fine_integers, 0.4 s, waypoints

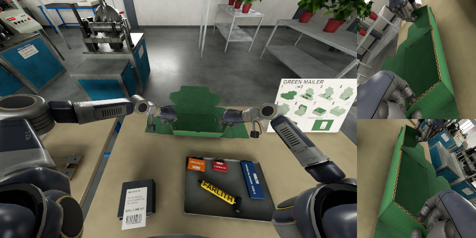R 510 -258 840, 21 -1 -98, 41 91 8, 0, tips 17 37 106, 19 52 107, 6 45 63, -10 43 56, -22 42 51. L 532 49 840, 20 -1 -98, -28 96 -7, 0, tips 18 -37 106, 19 -51 107, 7 -45 63, -10 -43 56, -22 -41 51. Base. Head 0 50. Camera 111 -1 1377, 64 0 -77, 0 -100 0
51002,-25809,83957,6262,28601,562,0,1688,3704,10559,1938,5155,10727,648,4511,6278,-988,4281,5580,-2177,4159,5092,53159,4867,84003,-4302,29088,-592,0,1754,-3690,10586,1937,-5138,10747,665,-4464,6307,-1006,-4327,5572,-2187,-4138,5117,0,0,0,9,8721

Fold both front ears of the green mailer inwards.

51609,-22095,84068,860,29316,-106,0,1797,4252,10351,2016,4716,10519,648,4436,6351,-1000,4307,5570,-2139,4160,5085,53010,1010,84012,1159,29336,-72,31,1854,-4223,10393,2024,-4630,10469,664,-4472,6308,-1017,-4355,5541,-2146,-4143,5136,7,8,-1,17,8711
